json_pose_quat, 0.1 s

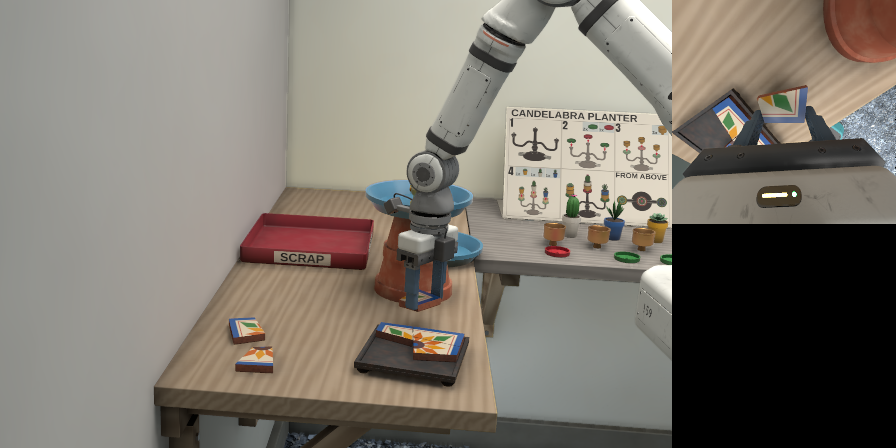R 460 -274 60, 0 0 -100, -73 -68 0, 60. Camera 730 1121 597, -8 -96 -28, -100 7 3
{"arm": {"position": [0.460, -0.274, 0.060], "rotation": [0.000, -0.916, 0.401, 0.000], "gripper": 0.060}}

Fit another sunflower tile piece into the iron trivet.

{"arm": {"position": [0.464, -0.231, 0.074], "rotation": [0.000, -0.867, 0.498, 0.000], "gripper": 0.051}}
